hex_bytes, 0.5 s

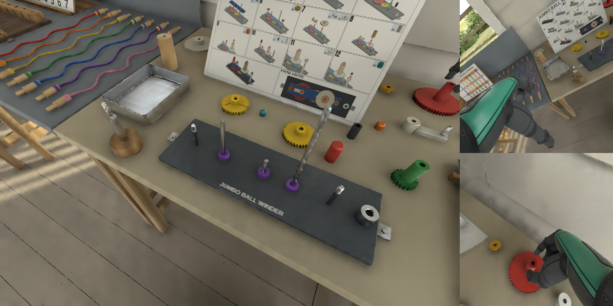R 521 291 437, -33 94 8, 24 0 97, 20, tips 15 22 124, 15 71 125, 7 44 74, -10 40 66, -21 39 60. L -448 51 204, 9 100 -4, -44 1 -90, 96, tips 15 12 123, 21 -106 124, 4 -106 125, -13 -107 122, -28 -104 102. Base. Head 0 34. Camera 356, 0 79 61, 100 0 0

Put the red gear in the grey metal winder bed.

7D77FF86E800800800CAC800800800800800800800800800800800800800800800800800800800800800000800800800800800800800800800800800800800800800800800800800800
